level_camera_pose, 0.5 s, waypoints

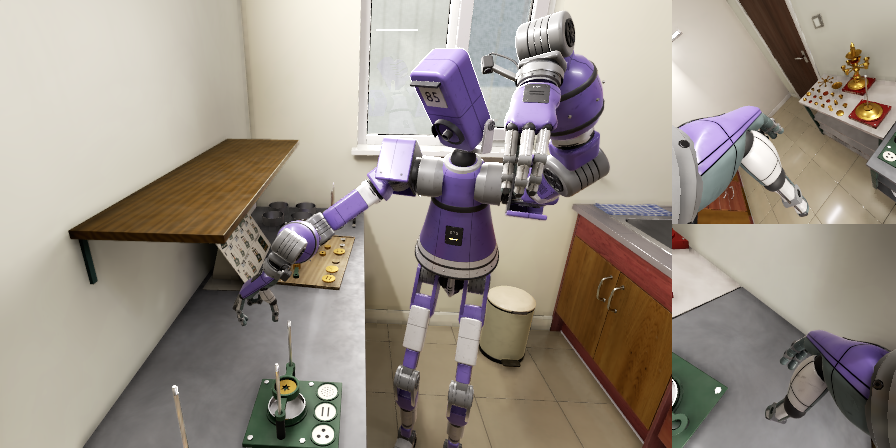R -198 628 875, 10 100 0, -99 10 2, 66, tips 15 7 125, 24 87 126, 6 87 125, -10 40 66. L 272 163 595, 0 100 0, 39 0 92, 96, tips 15 12 123, 21 -106 124, 4 -106 125, -13 -107 122. Base. Camera 783, 0 38 93, 100 0 0
R450657469510600500401510502066t500500500i500500500m500500500r500500500 L568541399500600500539500592096t500500500i500500500m500500500r500500500 B500500500

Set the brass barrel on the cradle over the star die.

R453659517513599497403514521065
